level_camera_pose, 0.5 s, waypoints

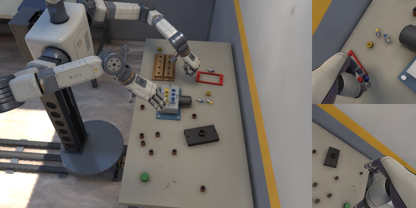R -33 772 641, 0 100 0, 99 0 -17, 96, tips 15 -12 123, 21 106 124, 4 106 125, -13 107 122, -28 104 102. L 182 1064 1091, -9 98 18, -92 -15 35, 0, tips 15 -38 125, 16 -59 126, 7 -45 65, -10 -42 58, -21 -41 52. Base. Camera 1144, 0 77 63, 100 0 0
R492693410500600500599500483096t500500500i500500500m500500500r500500500l500500500 L546766523491598518408485535000t500500500i500500500m500500500r500500500l500500500 B500500500

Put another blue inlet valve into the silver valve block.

L535760502477596484414487549000t501492497i501509498m500500499r500499499l501500500
